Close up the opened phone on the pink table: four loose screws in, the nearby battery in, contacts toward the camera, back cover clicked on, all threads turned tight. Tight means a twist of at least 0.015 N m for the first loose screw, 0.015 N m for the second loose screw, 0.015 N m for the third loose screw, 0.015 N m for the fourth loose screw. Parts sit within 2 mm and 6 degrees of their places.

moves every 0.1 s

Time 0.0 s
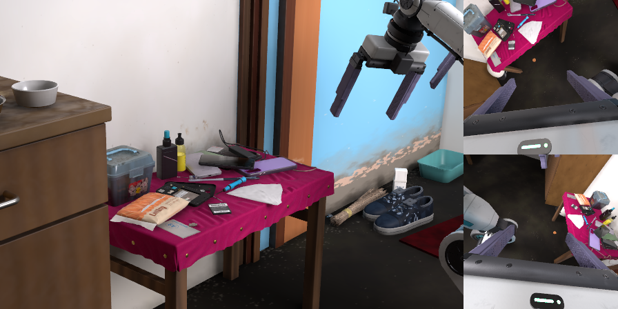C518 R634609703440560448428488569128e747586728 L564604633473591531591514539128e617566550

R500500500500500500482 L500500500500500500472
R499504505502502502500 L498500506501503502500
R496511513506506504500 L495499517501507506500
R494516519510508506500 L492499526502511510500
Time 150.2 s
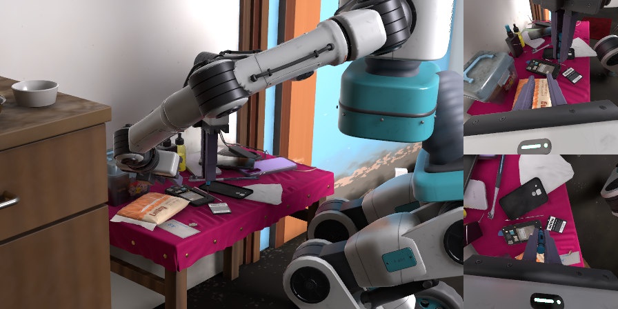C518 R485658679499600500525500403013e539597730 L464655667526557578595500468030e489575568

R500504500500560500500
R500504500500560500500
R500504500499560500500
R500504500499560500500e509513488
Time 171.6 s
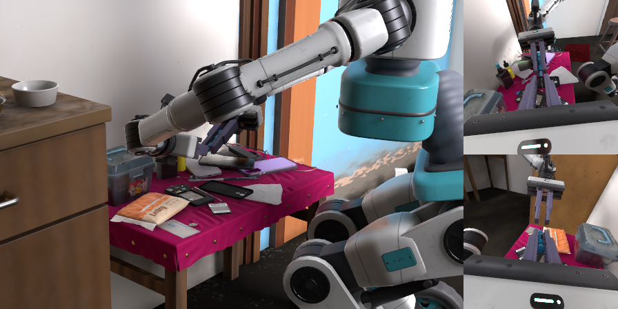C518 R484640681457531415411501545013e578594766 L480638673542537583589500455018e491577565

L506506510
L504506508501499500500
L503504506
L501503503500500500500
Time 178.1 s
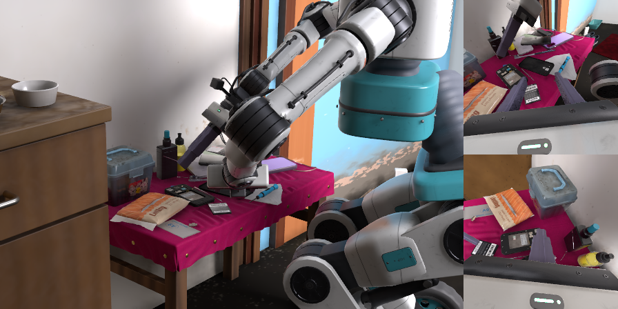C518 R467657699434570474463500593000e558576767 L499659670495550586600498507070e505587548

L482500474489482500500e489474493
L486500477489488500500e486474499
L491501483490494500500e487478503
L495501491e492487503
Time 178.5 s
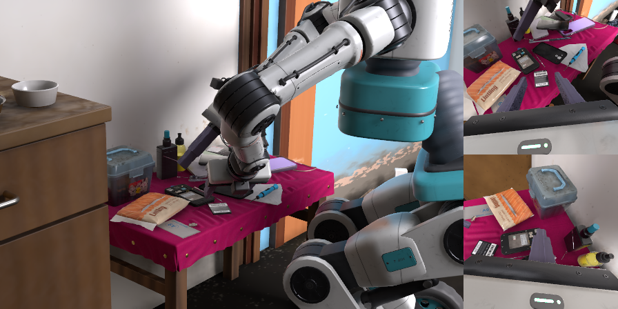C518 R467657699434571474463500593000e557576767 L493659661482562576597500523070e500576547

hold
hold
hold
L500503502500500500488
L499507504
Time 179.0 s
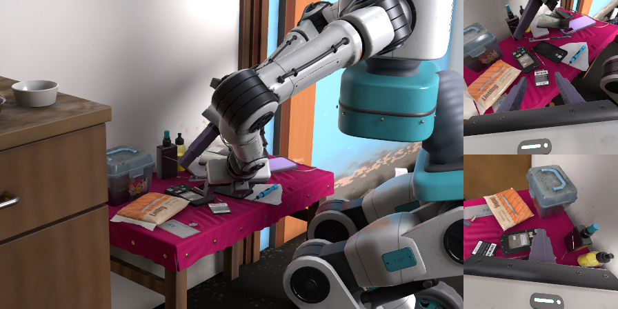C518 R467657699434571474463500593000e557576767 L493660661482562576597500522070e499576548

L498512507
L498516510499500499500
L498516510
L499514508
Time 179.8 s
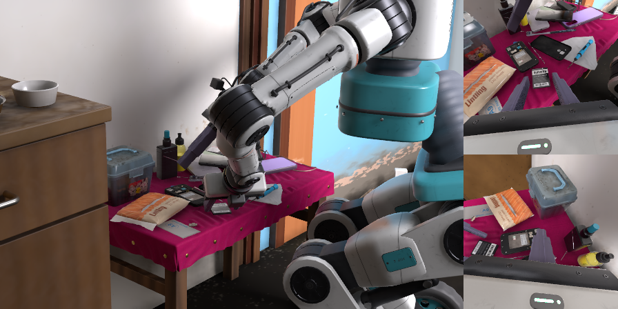C518 R467657699434571474463500593000e557576767 L492670667483563576597500523058e499584555

hold
hold
L501500500500500500460
L501500500500500500460
L500500500500500500460
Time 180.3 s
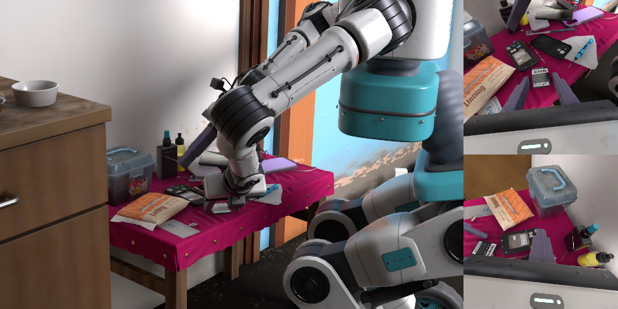C518 R467657699434571474463500593000e557576767 L492671667483563575597500523052e499584555

hold
L500500500500500500460
L500500500500500500490
L500500500500500500490
L500500500500500500490
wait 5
L500496500
L500493501
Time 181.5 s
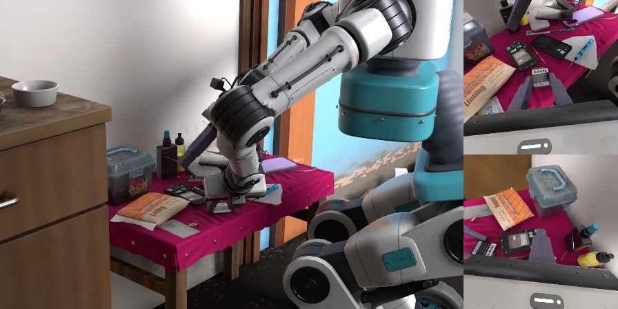C518 R467657699434571474463500593000e557576767 L492670667483563576597500523043e499584555

R500501500 L498490502500498500500
R500503500 L496487504499496499500
R500507500 L493488507498492497500
R500512500 L489492511497488496500
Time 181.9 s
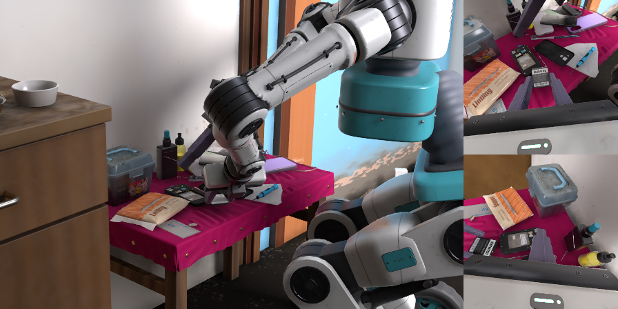C518 R467659700434571474464500593000e557577766 L490665669479565573596498529043e496580557

R501517500 L488495514496485496500
R500519501 L487496515496484496500
R500517500 L486496515496483496500
R500512500 L486496514496484496500
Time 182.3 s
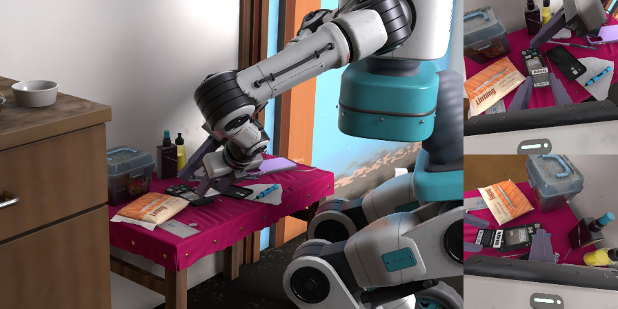C518 R467666700434571474463500593000e558582764 L485663675467571563586494551043e491581568

R501509501 L487497513496486496500
R500507500 L488500513497488496500
R500505500 L490502512498492496500
R501504500 L491504510499496496500
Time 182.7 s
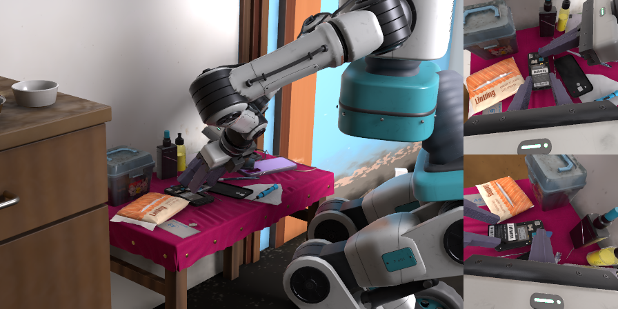C518 R467669700434570474463500593000e558584763 L480663681461576552575492566043e489581579

L493504507500499497500
L496503505500500498500
L498502503
hold
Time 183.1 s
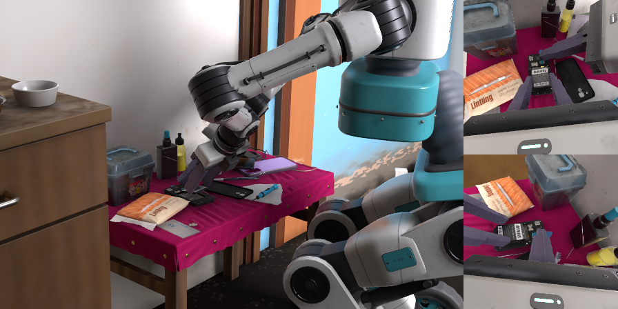C518 R467669700434570474463500593000e558584763 L477664683463577552574490567043e488581581

hold
hold
L500502499500500501500
L500503499
L499504500500499502500
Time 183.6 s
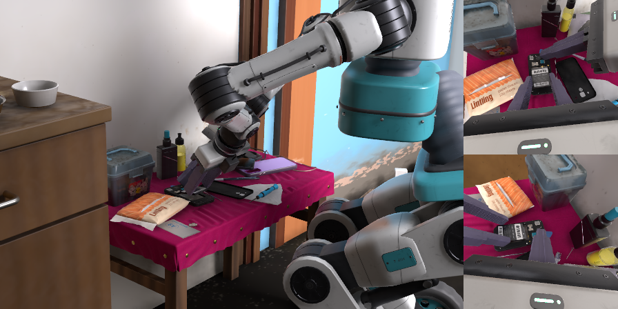C518 R467669700433570474463500593000e558584763 L477665683463577552574491567043e489581581

L499505500
L499504500499500501500
L498501500499500501500
L498501501499500503500
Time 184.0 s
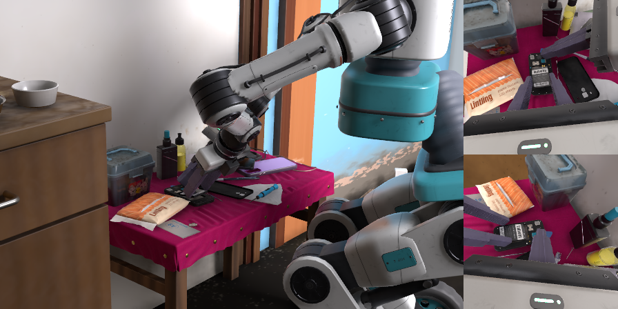C518 R467669700433570474463500593000e558584763 L477666683461577551573493568043e489583582

L499502501499500504500
L499503500498501505500
L499503500498501505500
L499502501499500504500
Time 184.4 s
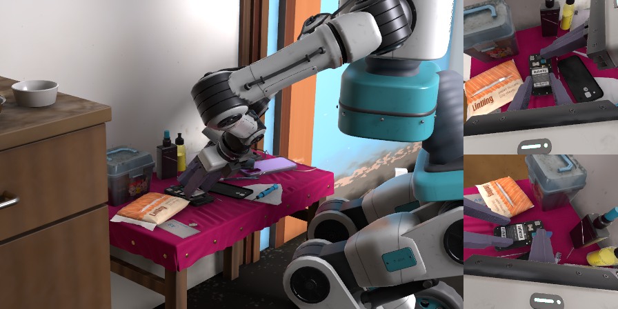C518 R467669700433570474463500593000e558584763 L477667683456575550575500567043e490584584

L499502501501500503500
L498501502
L498501502501500501500
L498500502501500501500
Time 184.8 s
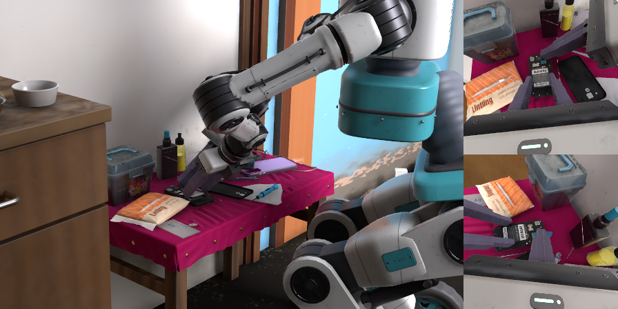C518 R467669700433570474463500593000e558584763 L476668684454573551575501566043e491586584

L499501502502500502500
L499501501503500503500
L500502500504500503500
L500502501504500503500
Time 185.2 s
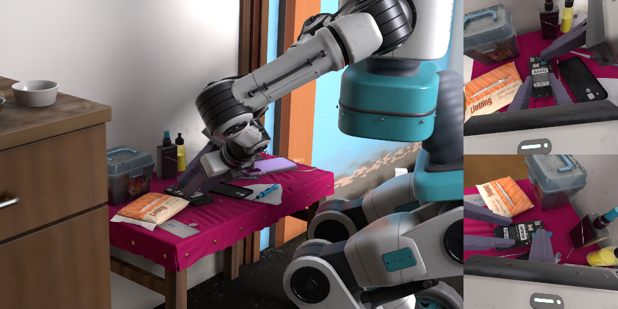C518 R467669700433570474463500593000e558584763 L476668684451569554575501566043e492588583

L500502500503500503500
R501504500 L500501500502500502500
L500502500502500501500
hold
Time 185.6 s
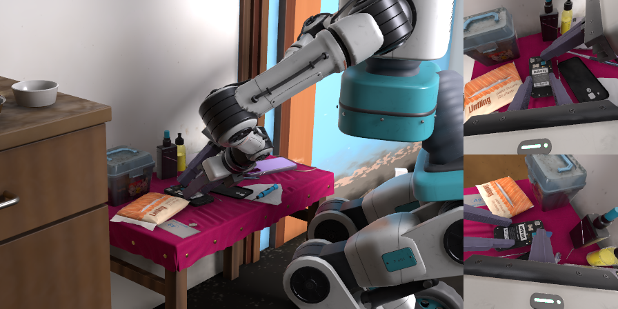C518 R467669700433570474463500593000e558584763 L476669684449565556575501566043e494591581

hold
L500502501499500500510
hold
hold
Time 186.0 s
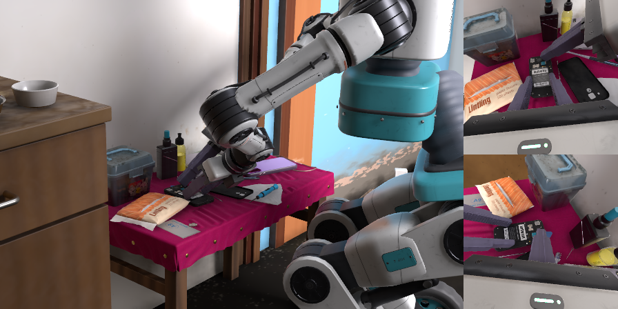C518 R467669700433570474463500593000e558584763 L476669684449565556575501566051e494591581

L500502500
hold
L500500499500500500500
L500498499
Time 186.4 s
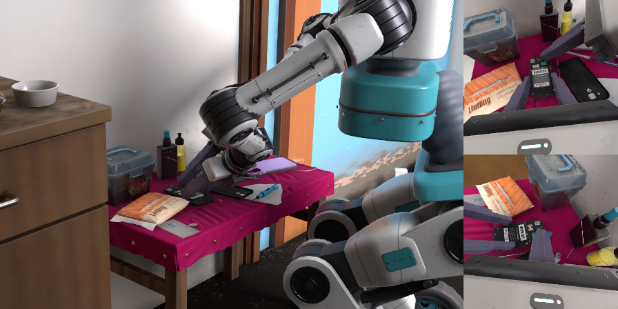C518 R467669700433570474463500593000e558584763 L476669684449565557575501566053e494591581

L500496500501500500500
L500494500501500500461
L499495501501500500500
L498496502
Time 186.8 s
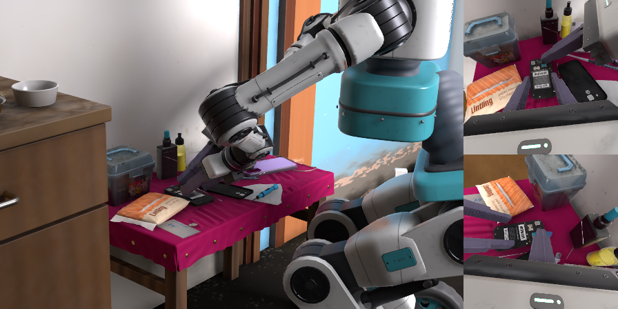C518 R467669700433570474463500593000e558584763 L476666684449564557575500566053e493590580

L497498503
L496499504
L495500505
L496501505
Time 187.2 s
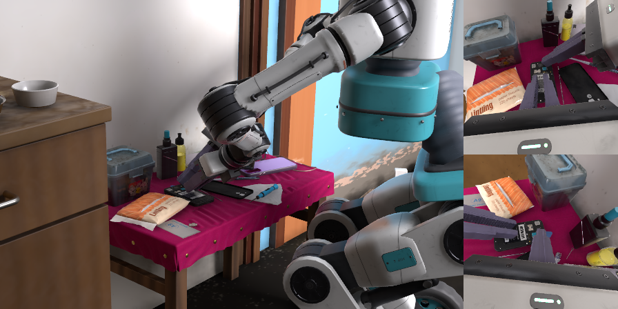C518 R467669700433570474463500593000e558584763 L474666686449564558575500566014e493590581

L496502504
L497503504
L498505503
L499508501
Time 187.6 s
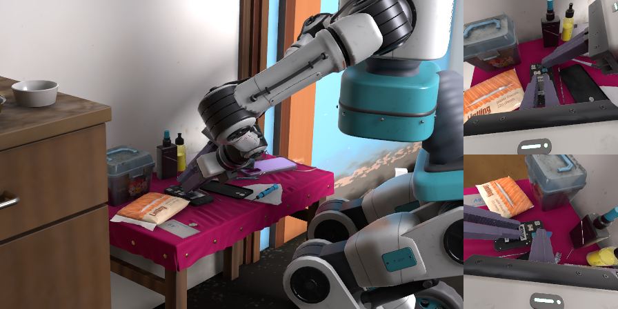C518 R467669700433570474463500593000e558584763 L472668687449564557575500566014e493590583

L500508501
L500507501
L499505500
hold
hold
